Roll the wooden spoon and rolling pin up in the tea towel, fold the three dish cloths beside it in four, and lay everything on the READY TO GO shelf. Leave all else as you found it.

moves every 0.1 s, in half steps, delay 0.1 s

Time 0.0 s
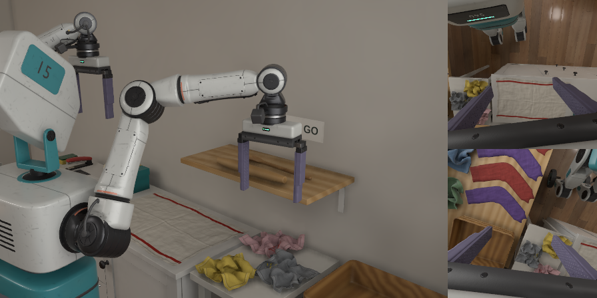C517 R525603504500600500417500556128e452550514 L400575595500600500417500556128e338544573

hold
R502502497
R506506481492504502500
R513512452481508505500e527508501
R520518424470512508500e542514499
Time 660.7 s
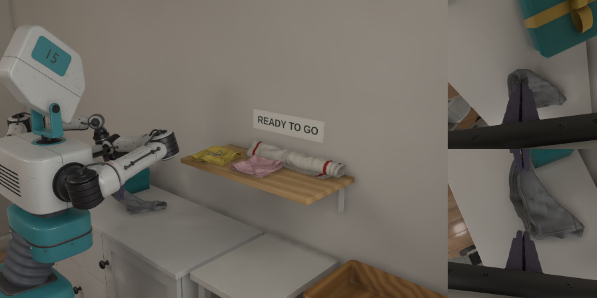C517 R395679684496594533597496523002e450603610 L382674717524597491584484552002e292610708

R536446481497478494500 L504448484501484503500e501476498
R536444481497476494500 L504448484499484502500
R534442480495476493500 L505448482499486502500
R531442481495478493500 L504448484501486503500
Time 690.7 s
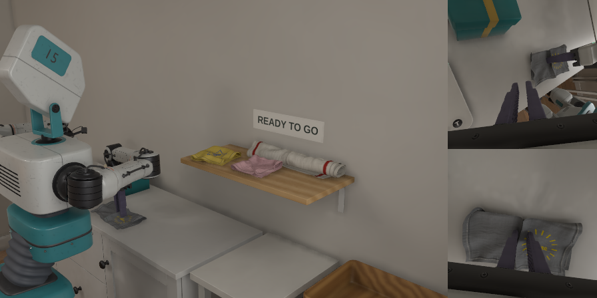C517 R393698684503600502568500427019e433623621 L351672721547581465545443431016e265617692

hold
R500506500500500500497
hold
R501508498500500500497
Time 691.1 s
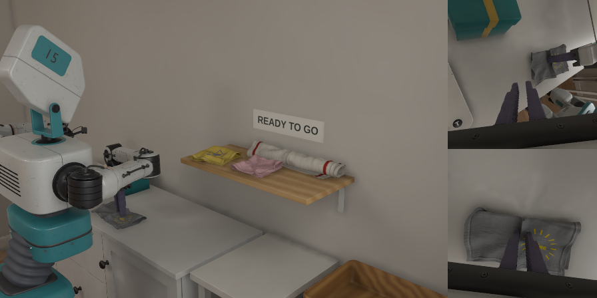C517 R393698684503600502568500427014e433623621 L351673721547581465545443431016e265617692

hold
R500508500500500500497
hold
R500508500500500500497
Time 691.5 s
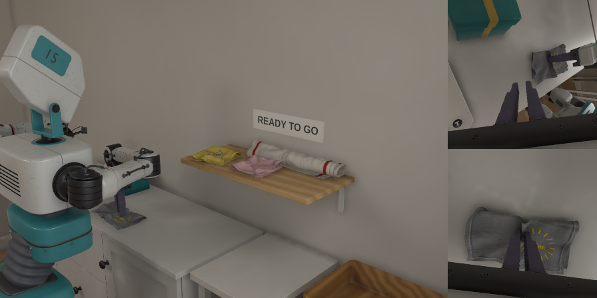C517 R393698684503600502568500427009e434623621 L351672721547581465545444431016e265617692

hold
hold
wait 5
R500510500498500499497
hold
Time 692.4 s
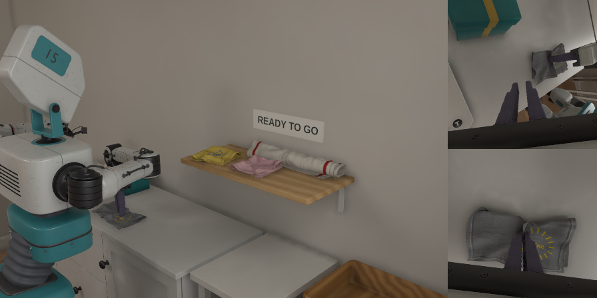C517 R393698684503600502568500427005e434623621 L351672721547581465545444431016e265617692

hold
R501510498500500500504
R501510498500500500504
hold
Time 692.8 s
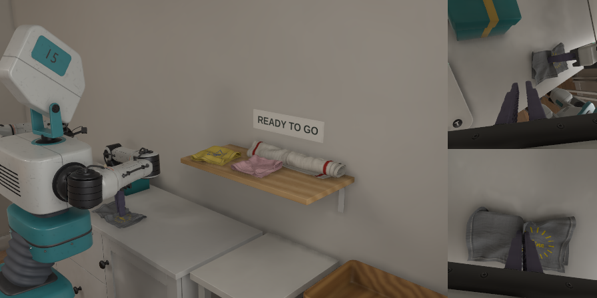C517 R393698684503600502569500427004e433623621 L351672721547581465545443431016e265617692

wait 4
R502498501
R503494499
R503486499
R502474497503502499500
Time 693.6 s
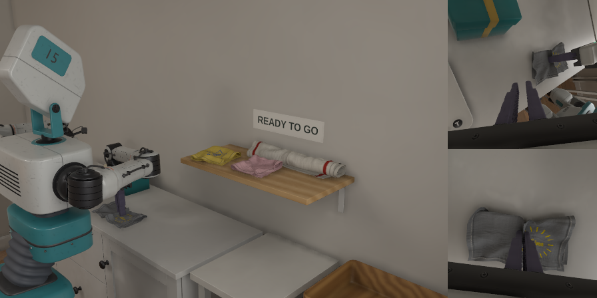C517 R394698684503600502569499427004e433623621 L351673721547581465545443431016e265617692

R502470497
R503470499
R503470499
R503472499
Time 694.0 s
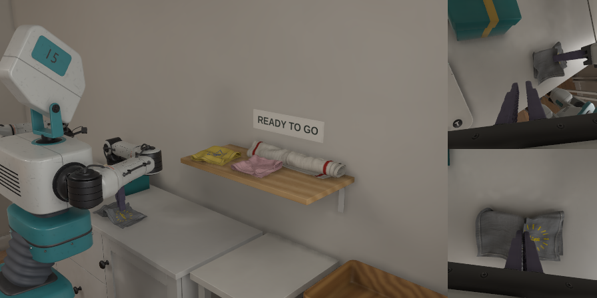C517 R394691684503600503568500427004e435620621 L351673721547581465545443431016e265617692

R501476498501500498500
R501482498
hold
hold
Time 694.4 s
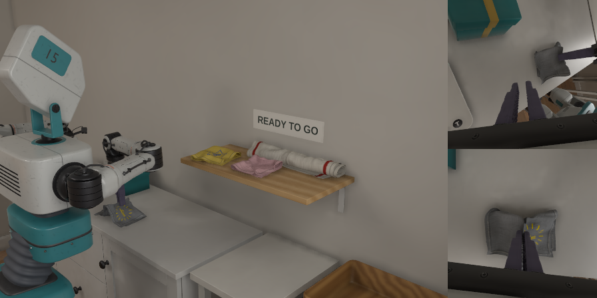C517 R394686684504600504568500427004e436617620 L351673721547581465545443431016e265617692

hold
R500500500
R500498500
R502488501
R504478500501498498500
R512464500503498495500
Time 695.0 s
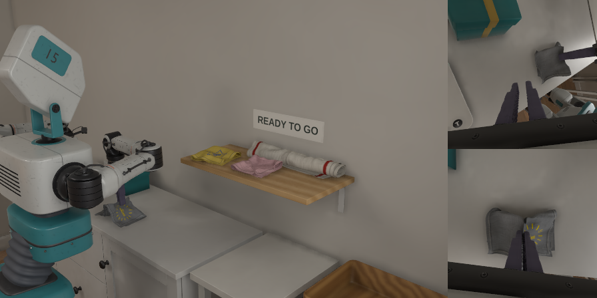C517 R395685684504600504568500427004e436616620 L351673721547581465545443431016e265617692

R514452499505498496500
R517448498505498496500
R520450498505498496500
R522452499506498494500
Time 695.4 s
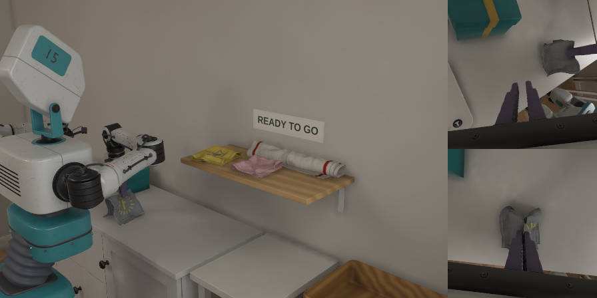C517 R398676683507600507569500428004e438610619 L351673721547581465545443431016e265617692

R523454499506498494500
R526454499507500495500
R529456498509500496500
R532456497509498496500
